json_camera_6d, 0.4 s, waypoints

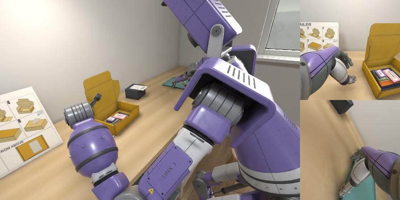R 246 -97 1266, 20 67 72, -87 -21 44, 96, tips 15 -12 123, 21 105 124, 5 106 125, -13 107 122. L -266 93 669, 17 46 87, 92 25 -31, 32, tips 15 -23 124, 24 -70 125, 6 -70 125, -10 -40 66. Base. Camera 516, -4 -89 -45
{"right": {"position": [0.246, -0.097, 1.266], "rotation": [-0.440, 0.717, -0.540, -0.875, -0.207, 0.438], "gripper": 0.096, "thumb": [0.015, -0.012, 0.123], "index": [0.021, 0.105, 0.124], "middle": [0.005, 0.106, 0.125], "ring": [-0.013, 0.107, 0.122]}, "left": {"position": [-0.266, 0.093, 0.669], "rotation": [0.362, -0.852, 0.378, 0.917, 0.254, -0.307], "gripper": 0.032, "thumb": [0.015, -0.023, 0.124], "index": [0.024, -0.070, 0.125], "middle": [0.006, -0.070, 0.125], "ring": [-0.010, -0.040, 0.066]}, "base": [0.000, 0.000, 0.000]}

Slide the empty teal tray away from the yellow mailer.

{"right": {"position": [0.284, -0.124, 1.317], "rotation": [-0.440, 0.718, -0.539, -0.875, -0.207, 0.438], "gripper": 0.096, "thumb": [0.015, -0.012, 0.124], "index": [0.021, 0.105, 0.125], "middle": [0.004, 0.106, 0.125], "ring": [-0.012, 0.107, 0.122]}, "left": {"position": [-0.266, 0.093, 0.669], "rotation": [0.363, -0.852, 0.378, 0.917, 0.254, -0.307], "gripper": 0.032, "thumb": [0.015, -0.023, 0.124], "index": [0.024, -0.070, 0.125], "middle": [0.006, -0.071, 0.125], "ring": [-0.010, -0.040, 0.066]}, "base": [0.000, 0.000, 0.000]}
